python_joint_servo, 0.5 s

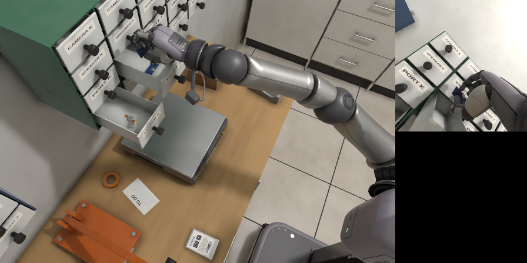R joints 121 6 85 35 -123 -36 51, 747 -12 591, 80 9 -59, 59 -1 81, 8, tips 15 24 91, 15 52 91, 6 38 54, -8 36 48. Torso joints 831. Camera 430 341 1052, 22 -44 -87, -89 -46 1
arm.servo_j([2.117, 0.097, 1.481, 0.607, -2.155, -0.624, 0.887])
arm.gripper.move(0.008)
arm.move_thumb(0.015, 0.024, 0.091)
arm.move_index(0.015, 0.052, 0.091)
arm.move_middle(0.006, 0.038, 0.054)
arm.move_ring(-0.008, 0.036, 0.048)
torso.move(0.831)

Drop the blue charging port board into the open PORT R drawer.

arm.servo_j([2.067, 0.034, 1.460, 0.483, -2.156, -0.549, 0.880])
arm.gripper.move(0.000)
arm.move_thumb(0.015, 0.027, 0.089)
arm.move_index(0.015, 0.049, 0.090)
